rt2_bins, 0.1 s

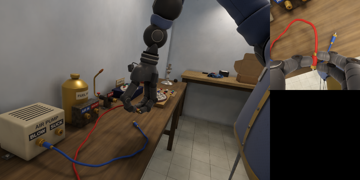R 509 34 904, 12 8 -99, -41 -90 -12, 6, tips 0 -16 158, 15 13 160, -15 13 159. Base. Camera 314 532 1136, 37 -89 -28, -91 -41 9

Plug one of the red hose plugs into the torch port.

0 127 119 135 131 129 105 255 128 128 128 128 128 128 128 128 128 128 128 128
